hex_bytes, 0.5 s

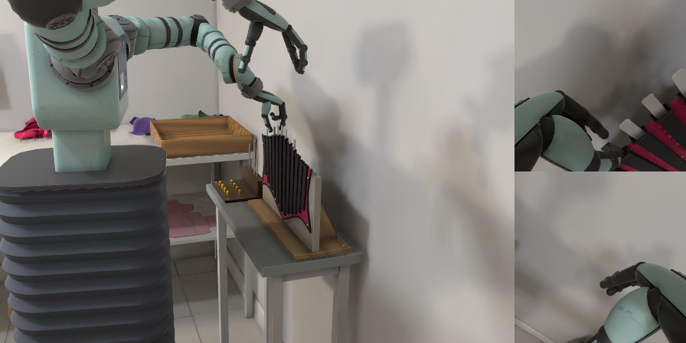R 24 98 928, 0 100 0, 99 0 14, 81, tips 13 -10 103, 18 89 104, 3 90 105. L 51 321 1466, 10 99 -1, -92 9 -39, 9, tips 13 -24 105, 13 -55 105, 5 -37 62. Base. Camera 581, 0 29 96, 100 0 0

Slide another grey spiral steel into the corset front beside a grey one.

7FC7FE8018008008000008008008008008008008008008006017876087FF7E4803E29800800800800800800800800800800800800
